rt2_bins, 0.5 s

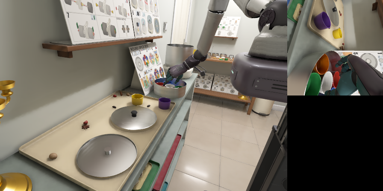R 449 -332 72, 44 -31 -84, 58 82 0, 50, tips 15 2 125, 15 91 126, 6 43 74, -10 41 65, -22 40 58. Base. Camera 199 620 400, 38 -84 -40, -90 -43 4

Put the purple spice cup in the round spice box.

0 118 180 140 162 171 87 123 128 128 128 128 128 128 128 128 128 128 127 129 128 127 130 128 128 128
